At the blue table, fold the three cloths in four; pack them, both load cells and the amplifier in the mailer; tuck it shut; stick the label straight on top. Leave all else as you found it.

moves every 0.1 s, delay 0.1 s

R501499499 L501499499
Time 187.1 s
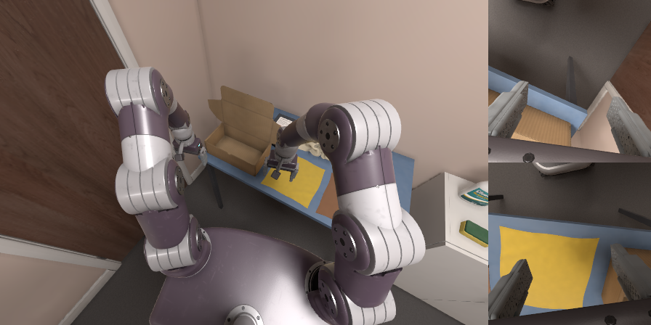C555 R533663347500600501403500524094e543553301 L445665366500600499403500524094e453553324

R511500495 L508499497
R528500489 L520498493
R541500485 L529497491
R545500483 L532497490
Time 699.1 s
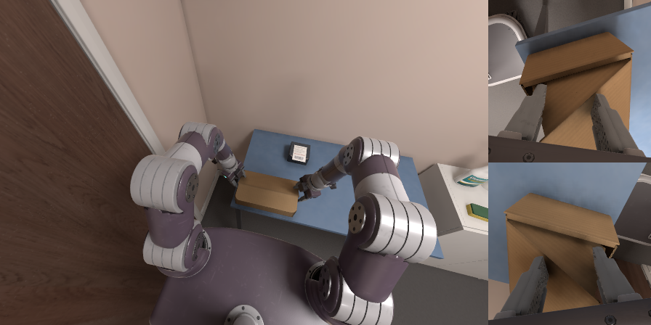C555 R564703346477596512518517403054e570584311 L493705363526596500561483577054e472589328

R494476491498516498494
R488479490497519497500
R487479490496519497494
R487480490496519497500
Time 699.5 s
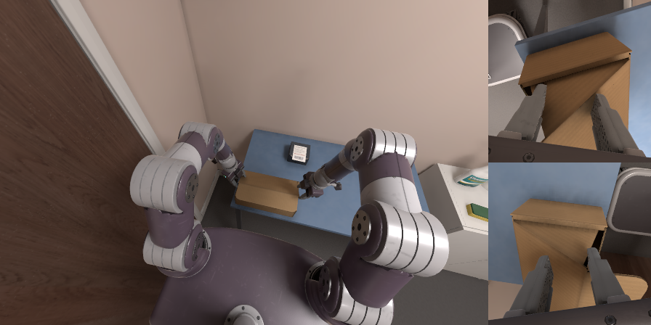C555 R563693343482597514500514401042e567574307 L493705363527596500561483577054e471589328

R487482490497519497494
R483487491497520499500
R480494492498520501494
R478499492498519502500
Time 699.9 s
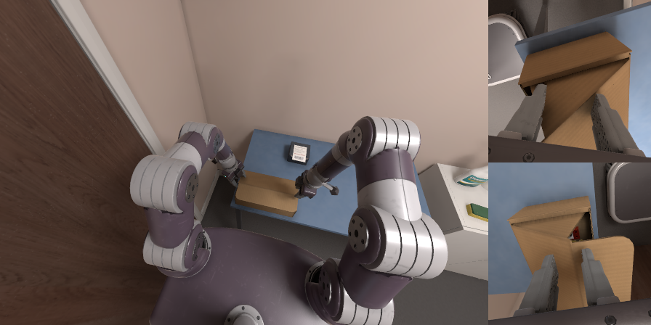C555 R557686340489598514472510404030e560565306 L494705363527596500561483577054e471590328

R477500492498519502494
R477500492498519503500
R477500493499519503494
R477500493499520503500
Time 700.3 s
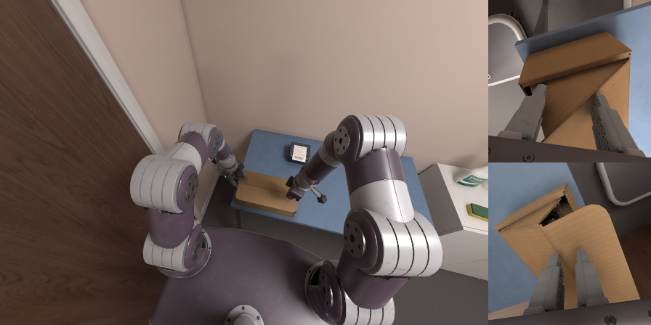C555 R547686337490599514447507416018e553564305 L494705363527596500561483577054e472590328

R477501492498520502496
R477501492498519502500
R477501493499519503497
R479501494499519502500
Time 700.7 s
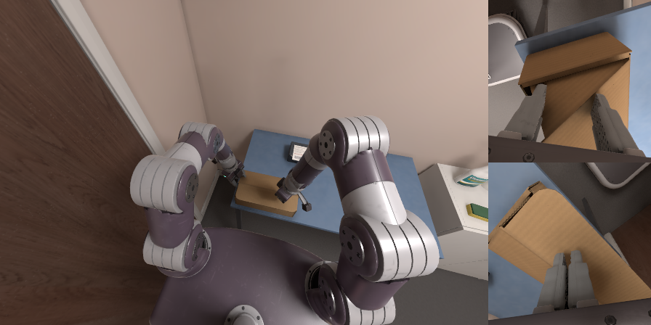C555 R538686334491599514425503434007e546563304 L494705363527596500561483577054e472590328

R480503494499519502500
R482504497500519501500
R484506499501520501500
R485506499501520500500
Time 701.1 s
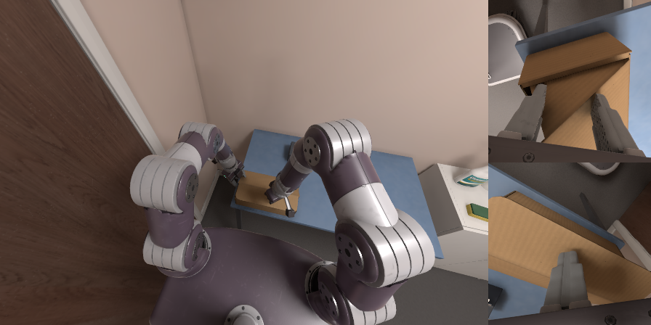C555 R529688332493599516409501458000e538565303 L494705363527596500561483577054e472590328

R485506499501519500500
R485506499501519500500
R485506499502519500500
R485506499502520500500
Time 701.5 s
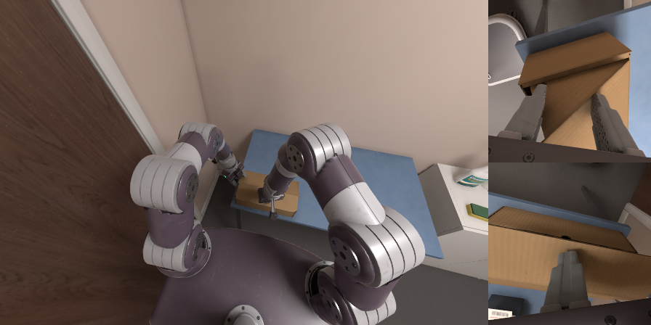C555 R523690332498598518402501482000e531568303 L494705363527596500561483577054e472590328

R484506499502520501500
R484506499501519501500e483509499
R486506499501518500500e485508499
R491503499501511500500e491505500
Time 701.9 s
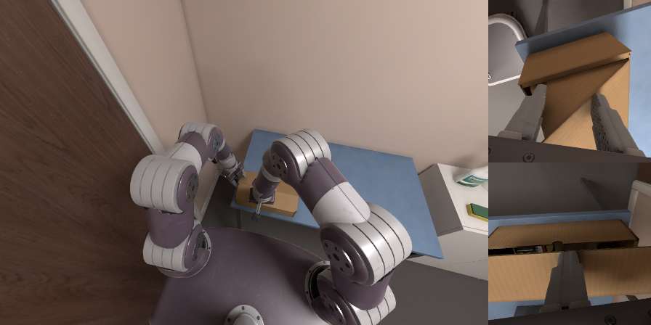C555 R516694332503598520401500515000e524571302 L494705363527596500561483577054e472590328

Re497502500
hold
hold
hold
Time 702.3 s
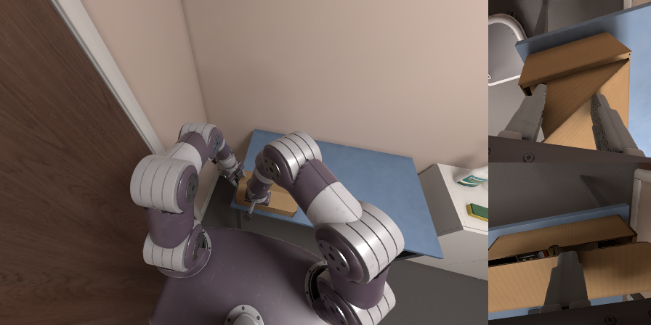C555 R513694332505598520403500524000e522572302 L494705363527596500561483577054e472590328

hold
R502500499
hold
hold
hold
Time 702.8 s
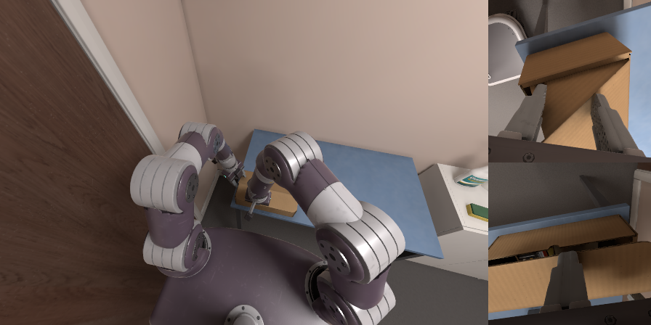C555 R514695332505598520403500524000e522572302 L494705363527596500561483577054e472590328

R502505502
R503510506
R503512506
R502511505
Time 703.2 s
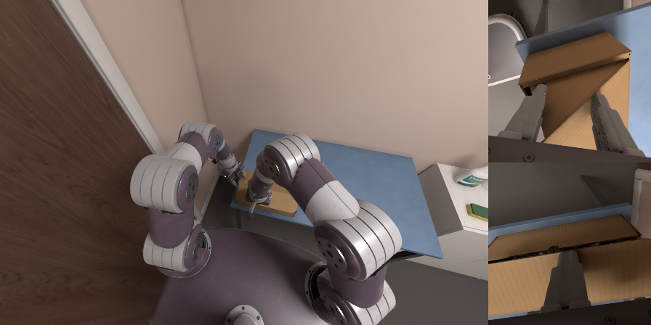C555 R514697334505598520403500524000e522575303 L494705363527596500561483577054e472590329

R502510504500501500500
R502510504
R502509505
R502509506
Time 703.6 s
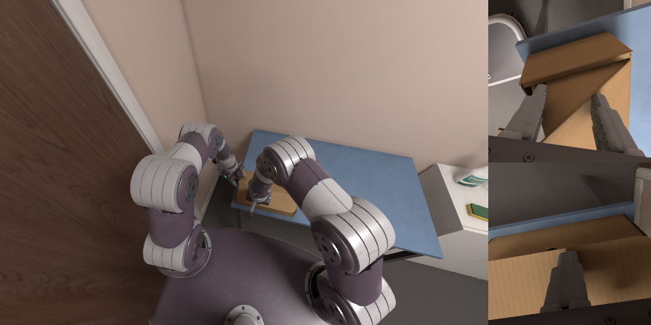C555 R515702336505598520403500525000e522579306 L494705363527596500561483577054e472590329

R503508507
R503508507
R503507508
R502505508
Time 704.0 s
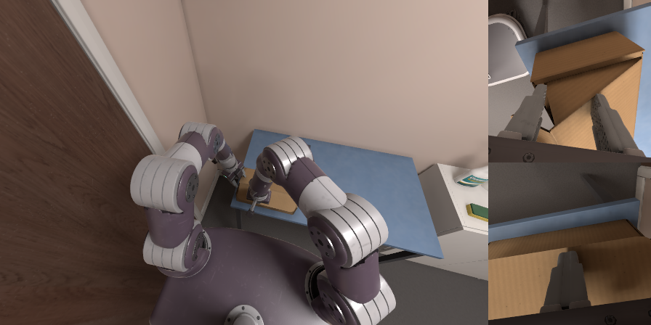C555 R516705339505598520403500525000e522583308 L494705363527596500561483577054e472590329

R503504508
R502504508
R502503507
R502502506
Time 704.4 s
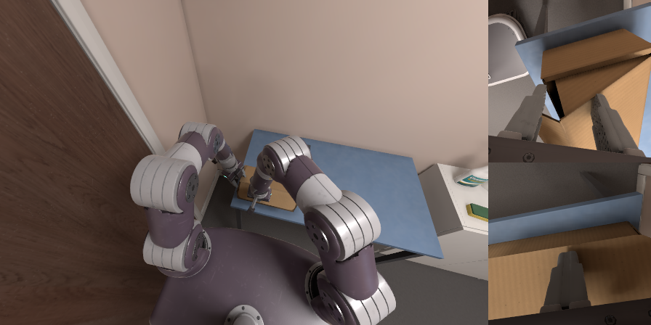C555 R516707342505598520403500525000e523585311 L494705363527596500561483577054e472590329

R502501504
hold
hold
hold
R499489495
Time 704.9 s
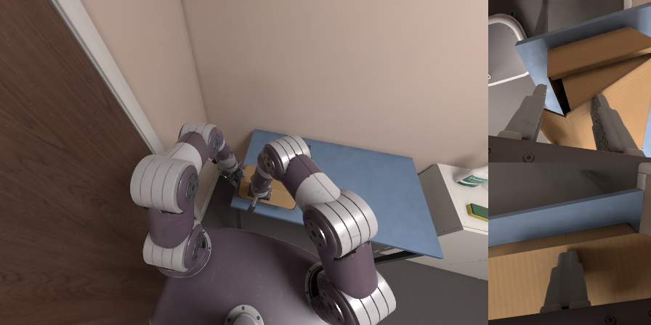C555 R517708344505598520403500525000e523586313 L494705363527596500561483577054e472590328

R498479490501499500507
R500478491502495498500
R504483493502490496505
R506487496503486494500
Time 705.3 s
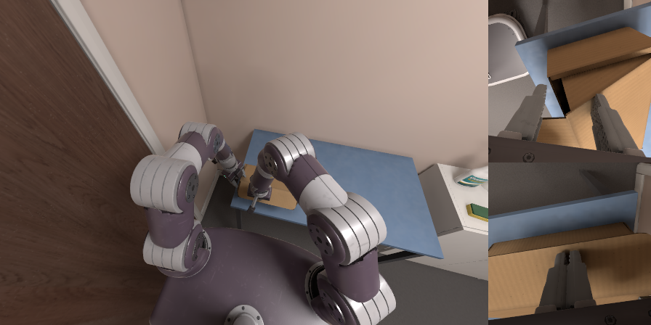C555 R516702341506598521402501522004e523580309 L494705363527596500561483577054e472590328

R507489498503483494505 L500497499
R508490499504482493500 L499486502
R508490498504483493505 L497475506500499500494
R508490498504483493500 L494478510499493499500
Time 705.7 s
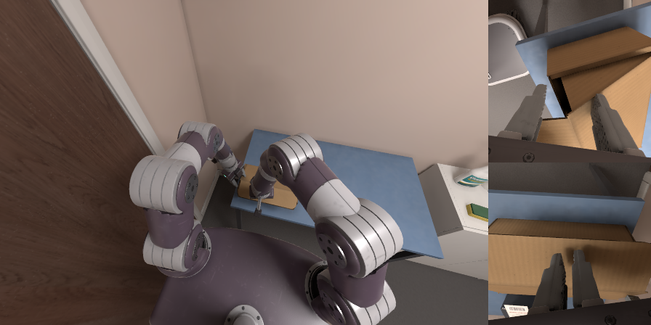C555 R519697341508596526400508503013e525576304 L494704363527596500561483577054e471588328

R508489499504483493505 L493487512498487499500
R508490500504483493500 L493493514498484499494
R507491500504483493504 L493494515498484498500
R507492500504483492500 L494494515498484498494
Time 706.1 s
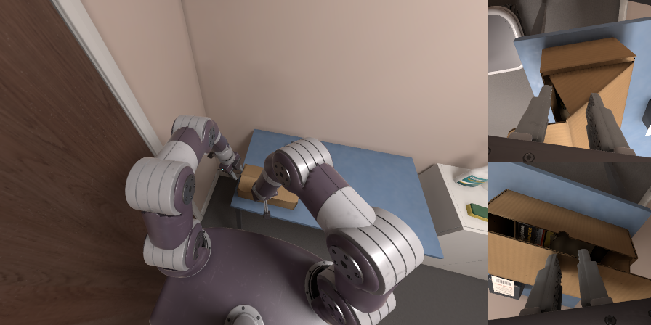C555 R522693341510593536405520476023e527574299 L491696369528596502548484586042e469584329

R507493501503483491505 L494494515498485498500
R507495503503484490500 L498496518499487499494
R506496505503484489504 L503500520499490499500
R506497506503484489500 L510504524500495499494
